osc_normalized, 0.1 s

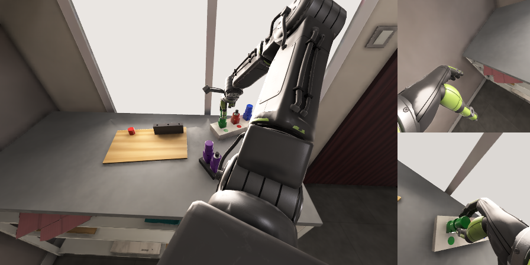R 256 -716 115, 0 0 -100, 40 -92 0, 24, tips 15 27 124, 24 65 125, 6 66 125, -10 43 56, -22 42 51. L 580 111 231, 0 0 -100, -100 0 0, 96, tips 15 12 123, 21 -106 124, 4 -106 125, -13 -107 122, -28 -104 102. Base. Head -63 41. Camera 60 -77 570, 35 -67 -66, -89 -46 0

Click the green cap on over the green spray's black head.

[0.000, 0.000, 0.000, 0.000, 0.000, 0.000, 0.82, 0.000, 0.000, 0.000, 0.000, 0.000, 0.000, 0.000, 0.000, 0.000, 0.000, 0.000, 0.000, 0.000, 0.000, 0.000, 0.000, 0.000, 0.000, 0.000, 0.000, 0.000, -1.00, 0.000, 0.000, 0.000, 0.000, 0.000, 0.000, 0.000, 0.000, 0.000, 0.000, 0.000, 0.000, 0.000, 0.000, 0.000, 0.000, 0.000, 0.000, 0.000, 0.000]
